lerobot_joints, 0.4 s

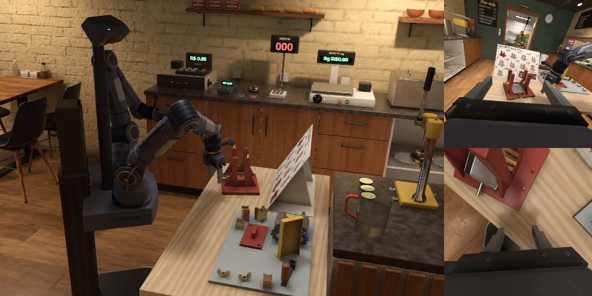R joints 20 33 48 113 128 -56 39, 422 -113 96, 12 7 -99, 31 -95 -3, 60. L joints 47 -17 -2 150 84 73 38, 327 203 266, 82 -57 -7, -56 -82 11, 110. Torso joints 481. Base. Camera -22 -1740 886, 26 90 -36, 96 -27 3
{"right_j1.pos": 20.1, "right_j2.pos": 33.3, "right_j3.pos": 47.9, "right_j4.pos": 113.2, "right_j5.pos": 127.8, "right_j6.pos": -56.4, "right_j7.pos": 38.8, "right_grip.pos": 54, "left_j1.pos": 46.9, "left_j2.pos": -17.0, "left_j3.pos": -2.3, "left_j4.pos": 150.1, "left_j5.pos": 84.0, "left_j6.pos": 73.0, "left_j7.pos": 38.5, "left_grip.pos": 100, "t1.pos": 481.4, "forward.pos": 0.0, "left.pos": 0.0, "turn_left.pos": 0.0}

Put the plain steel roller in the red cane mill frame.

{"right_j1.pos": 26.6, "right_j2.pos": 27.1, "right_j3.pos": 45.7, "right_j4.pos": 114.3, "right_j5.pos": 131.4, "right_j6.pos": -52.7, "right_j7.pos": 46.0, "right_grip.pos": 54, "left_j1.pos": 46.9, "left_j2.pos": -17.0, "left_j3.pos": -2.3, "left_j4.pos": 150.1, "left_j5.pos": 84.0, "left_j6.pos": 72.9, "left_j7.pos": 38.5, "left_grip.pos": 100, "t1.pos": 481.4, "forward.pos": 0.1, "left.pos": 0.0, "turn_left.pos": 0.0}
